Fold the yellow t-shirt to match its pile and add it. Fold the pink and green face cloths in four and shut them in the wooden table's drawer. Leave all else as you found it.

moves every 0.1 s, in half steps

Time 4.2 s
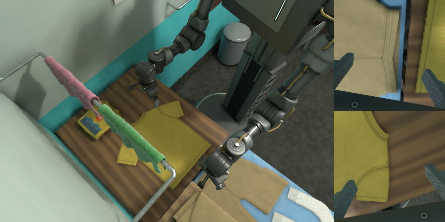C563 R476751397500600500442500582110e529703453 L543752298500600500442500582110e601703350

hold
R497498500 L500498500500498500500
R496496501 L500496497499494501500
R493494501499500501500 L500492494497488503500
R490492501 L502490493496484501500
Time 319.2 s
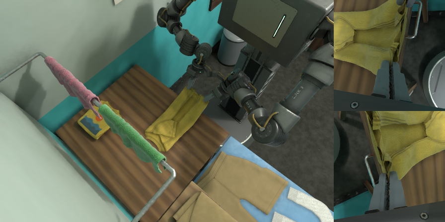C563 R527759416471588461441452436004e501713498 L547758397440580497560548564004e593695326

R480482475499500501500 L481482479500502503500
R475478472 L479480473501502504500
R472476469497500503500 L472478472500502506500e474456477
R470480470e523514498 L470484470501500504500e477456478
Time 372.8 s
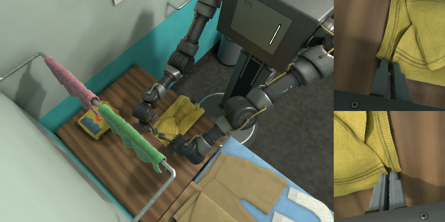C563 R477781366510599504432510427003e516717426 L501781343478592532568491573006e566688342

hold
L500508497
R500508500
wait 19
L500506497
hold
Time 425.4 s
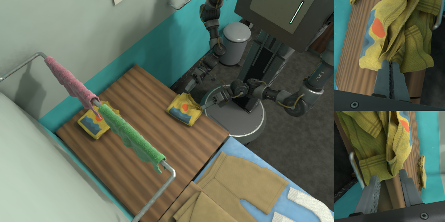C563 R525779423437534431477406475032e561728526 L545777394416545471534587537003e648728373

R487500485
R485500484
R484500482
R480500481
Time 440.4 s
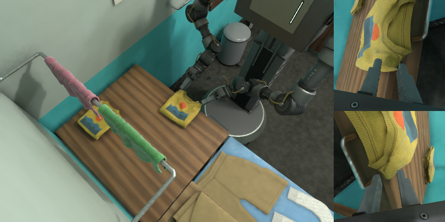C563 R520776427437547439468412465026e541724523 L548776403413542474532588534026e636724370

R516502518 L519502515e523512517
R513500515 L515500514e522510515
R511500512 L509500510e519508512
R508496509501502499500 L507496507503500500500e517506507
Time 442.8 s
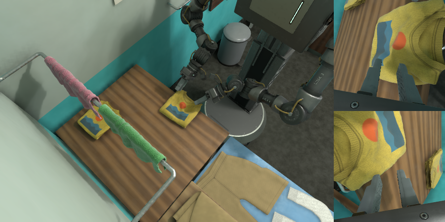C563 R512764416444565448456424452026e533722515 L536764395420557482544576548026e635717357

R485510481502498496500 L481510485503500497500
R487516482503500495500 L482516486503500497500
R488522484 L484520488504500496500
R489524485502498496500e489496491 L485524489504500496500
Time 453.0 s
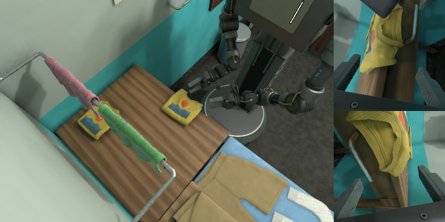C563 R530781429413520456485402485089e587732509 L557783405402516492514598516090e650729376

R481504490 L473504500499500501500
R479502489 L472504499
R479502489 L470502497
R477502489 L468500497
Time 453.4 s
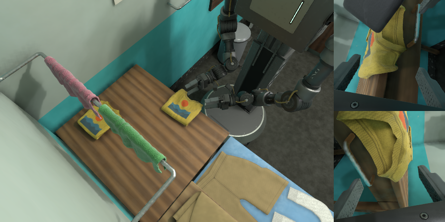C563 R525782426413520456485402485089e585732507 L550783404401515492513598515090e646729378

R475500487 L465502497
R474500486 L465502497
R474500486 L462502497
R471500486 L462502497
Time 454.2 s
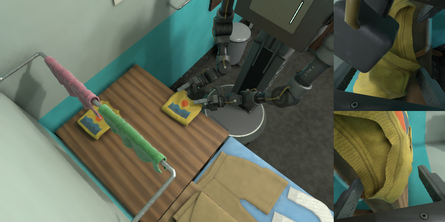C563 R514782421413520456485402485089e578733502 L536784403401515492514598515090e636728383

hold
hold
hold
hold
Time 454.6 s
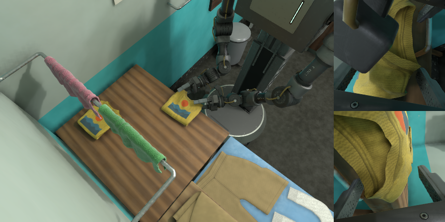C563 R515782421413520456485402485089e578733502 L536784403401515492514598516090e636728383

R501498501500498500460
R503494503500498500460 L500498500
R503494503501500501460
R501496501501500501460
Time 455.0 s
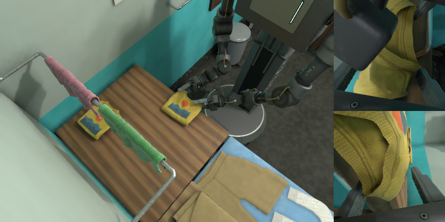C563 R515781422413520455486402484061e578733503 L536783403401515492514598515090e636728383

R501496501500500500460
R501494501500500500460
R501496501499500501460
R500498500499500501490
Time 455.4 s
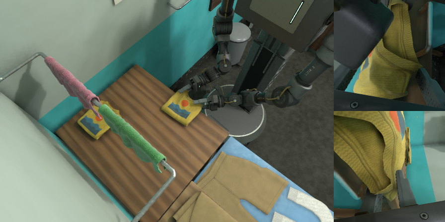C563 R515781422413519455486402485015e578733504 L536784403401515492514598515090e636728383

R500500500500500500490
R500500500500500500494
R500500500500500500494
R500500500500500500495
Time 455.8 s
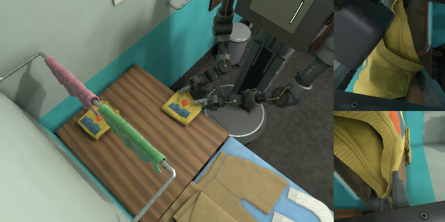C563 R515780422413519455486402485009e578733504 L536784403401515492514598516090e636728383

R500500500500500500495
R500500500500500500495
R500500500500500500495
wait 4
L495500497
L489500494
L488498495499500499500
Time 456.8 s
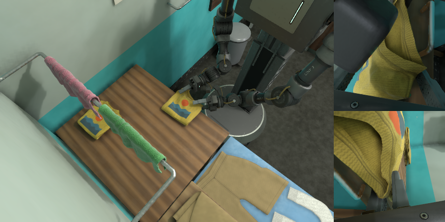C563 R515780422413519455486402485009e578733504 L534783402401515492514598515090e636727383

L490500495
L495500497
L497496497
L499492499
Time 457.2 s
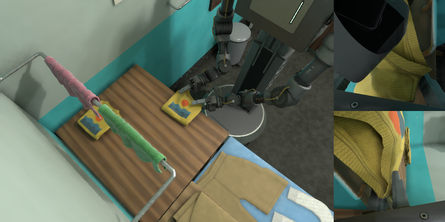C563 R515780422413519455486402485009e578733504 L533783401402516491514598515090e635727383

L500490500e495494483
L500486500
L501482499
L504482502
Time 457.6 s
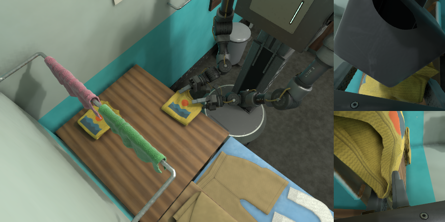C563 R515780422413519455486402485009e578733504 L533780401402516492514598515090e634726379

L506484500
L505488503
L507488505
L507488505
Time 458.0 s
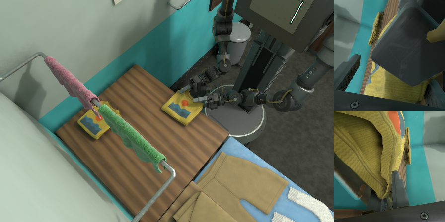C563 R515780422413519455486402485009e578733504 L535777402402516492514598515090e635726376

L507488505
L505488506
L505490506
L504492504
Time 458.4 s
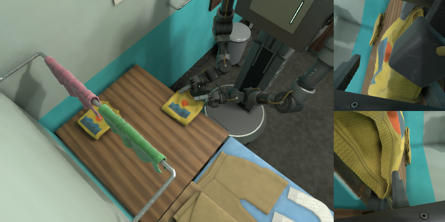C563 R515780422413519455486402485009e578733504 L536775403402516492514598515090e636725374

hold
hold
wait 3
L500502500500500500460
L500504500501500499460
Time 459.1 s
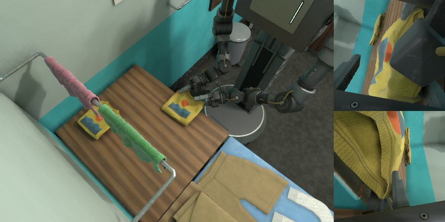C563 R515780422413519455486402485009e578733504 L536775403402516492514598515086e637725374

L500504500503500500460
L500506500501500501460
L501508501500502500460
L501508501500500500460
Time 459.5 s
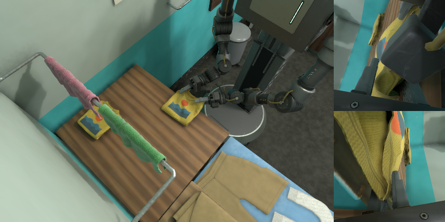C563 R515780422413519455486402485009e578733504 L536776403402516492514598516029e637726375

L500508500500500500464
L500510500
L499512499
L500512500
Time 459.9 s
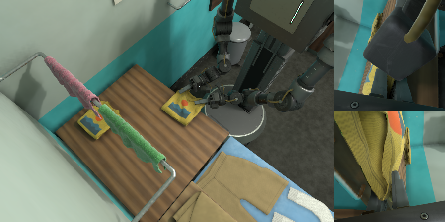C563 R515780422413519455486402485009e578733504 L536778403402516492514598516008e637726377

L500508500
hold
hold
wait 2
R499492501501500499500 L500492500
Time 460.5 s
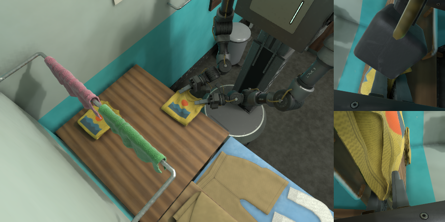C563 R515780422413519455486402485009e578733504 L536779403402516492514598516008e637726378

R499484501503500497500 L501484499501500499500
R500478500503500497500 L500482497
R500478500503502497500 L499480499500500497500
R500478500 L497480500502500496500
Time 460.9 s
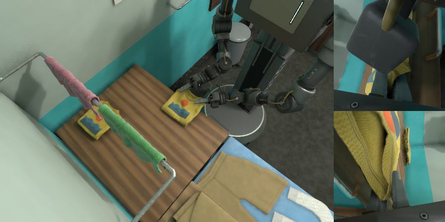C563 R515776422413522456484403483009e577733506 L536776403402517492515597517008e637725374

R499478499501500499500 L499480499503500497500
R497476497503500497500 L497478497503500497500
R497476497504500496500 L497478497504500496500e494488476
R496478496504500496500 L496478496504500496500e493486474
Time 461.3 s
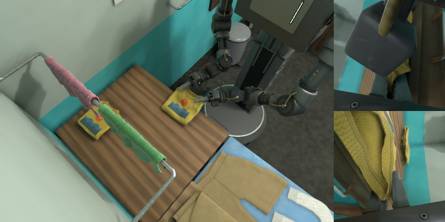C563 R515771421413525457482404480009e576733508 L536771403402520492518596519008e637723369

R495478494504500496500 L495478494504500496500
R493476493504500496500 L493476493506500495500
R492476491504500496500 L493476493506500495500
R491476490506500495500e486502494 L491474490504500496500
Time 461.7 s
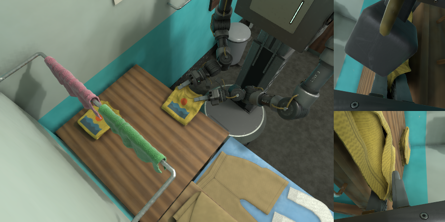C563 R513767420414529457479405477009e575733509 L534766401403523493521595523008e636721364

R491476490506500495500e485502492 L491476490504500496500
R493484493 L495484494
L499494499
hold
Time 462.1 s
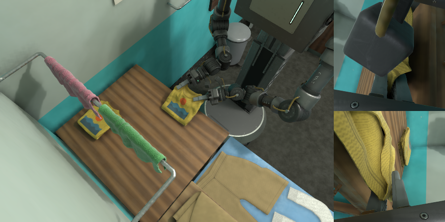C563 R512764418415533458476406474009e573733507 L533763400403525494523594525008e635719360

R501500501
hold
hold
hold
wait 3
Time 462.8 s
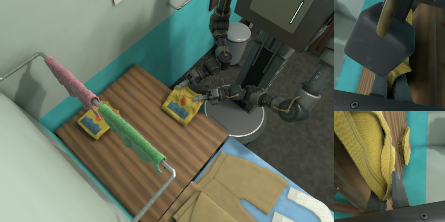C563 R512764418415532458477406475009e573733507 L533763400403525494523594524008e635719360

hold
R495486494501500499500 L495486494503500497500
R488472487503500497500 L488474487504500496500
R485466484504500496500 L484468482506500495500
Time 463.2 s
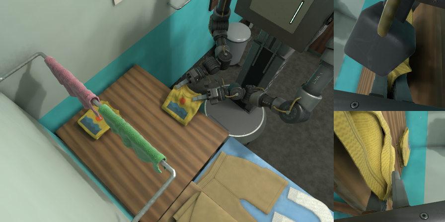C563 R511760417416534459475407473009e572733506 L532759398404527494525593526008e635717358

R484468482504500496500 L484468482
R484466482504500496500 L484466482504502496500
R484466482 L484468482506500495500e488472468
R483468481503500497500 L483466481507500496500e486472470
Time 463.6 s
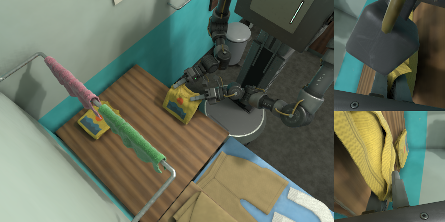C563 R507753413417537460473408471009e570733502 L528752394405531495528591530008e633713352

R481470479504500496500 L481468482504500496500e487474471
R481470479504500496500 L480470478504500496500
R480468478504502496500 L479468476
R479468476 L480470475503500497500
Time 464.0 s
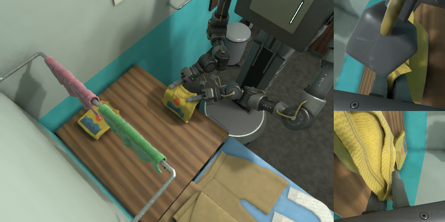C563 R503746408418541461470410468009e568733495 L524746390406532496530590532008e630708346

R479468473503500497500e499498457 L479468476504500496500
R477468475503500497500e509496457 L477468475504500496500
R477470475504500496500e505494455 L476470473504502496500
R477472475e494494454 L476472473
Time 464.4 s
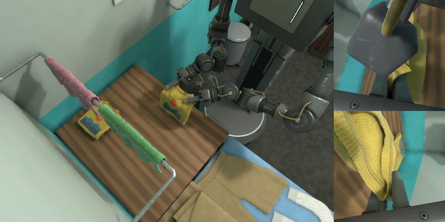C563 R498740403419544462468412465009e569732485 L519739384406535498532588535008e628701341

R477474475503500497500 L477474475503500497500
R477476478503500497500 L479478476503500497500
R480476478 L479476476
R480478478501500499500e498490462 L480478478501500499500
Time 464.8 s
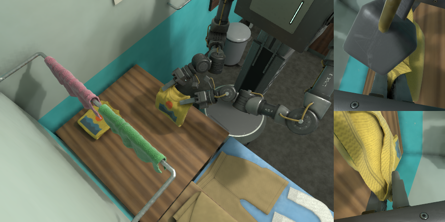C563 R493735398419546463467413464009e566731477 L514734379407536498533587536008e626697337

R479480476e509490459 L480478478
R480482478e505490463 L480482478501500499500
R481482479501500499500 L480484478501500499500
R488488487 L488490487
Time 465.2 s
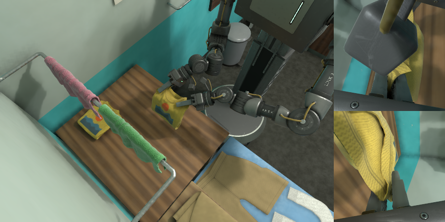C563 R489731393420547463466413463009e566729469 L510731374407537498534586537008e624692335

hold
hold
L501498501
hold
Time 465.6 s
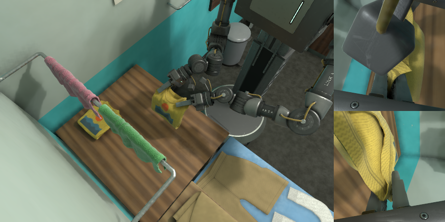C563 R489731393420547464466414463009e566728468 L510731374407537498534586537008e624692334

hold
hold
L500500500
hold
hold
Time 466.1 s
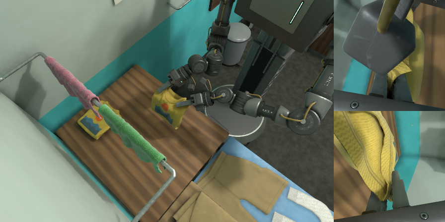C563 R489731393420547464466414463009e566728468 L510731374407537498534586537008e624692334

hold
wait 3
Re483500508
R500500500e474500510
Re481500506
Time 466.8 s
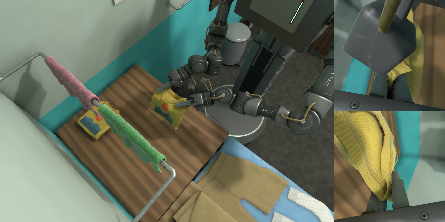C563 R489731393420547464466413463009e563728469 L510731374407537498534586537008e624692334

hold
hold
hold
B504500495
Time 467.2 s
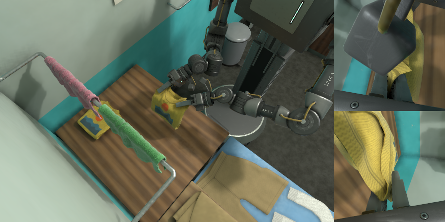C563 R489731393420547464466413463009e562728469 L510731374407537498534586537008e624692335

B513500482
R497502500 B526499465
R492506500 L490506498 B537498451
L489506499 B546498441
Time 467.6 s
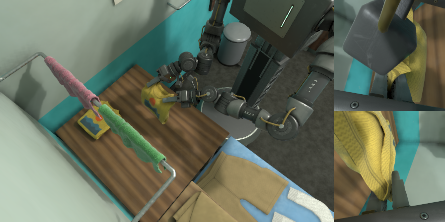C563 R472731403416547473462413467009e555728469 L490731381408537510538587533007e604692329

B550497437
R500500503 B550497434
B546497438
B539498449
